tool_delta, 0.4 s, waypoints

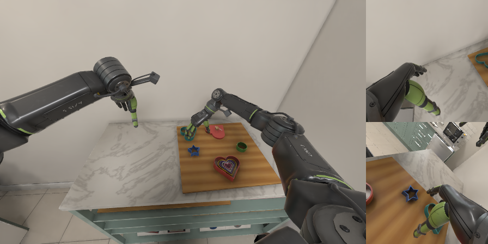R 84 499 511, 1 100 -3, -95 0 -32, 96, tips 15 -12 123, 23 106 124, 6 106 125, -10 40 66, -21 39 60. L -194 311 423, 0 100 0, 37 0 -93, 96, tips 15 12 123, 21 -106 124, 4 -106 125, -13 -107 122, -28 -104 102. Base. Camera 583, 0 63 78, 100 0 0

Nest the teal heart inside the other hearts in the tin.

R427524505499498556500t500500500i500499501m500500500r500500500l500500500 L500500500500500500500 B500500500
